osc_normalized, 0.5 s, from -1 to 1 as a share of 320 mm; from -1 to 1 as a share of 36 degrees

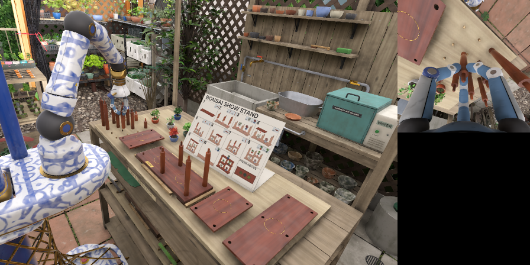R 401 264 138, 1 0 -100, -12 99 0, 14, tips 0 -15 146, 12 7 146, -13 8 146. Base. Camera -54 -847 640, 60 66 -46, 77 -64 8

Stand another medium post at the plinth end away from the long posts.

[-0.035, -0.371, 0.136, -0.001, 0.006, -0.255, 1.00, 0.000, 0.009, -0.007, -0.008, -0.007, -0.008, 0.010, -0.006, -0.008, 0.000, 0.000, 0.000]
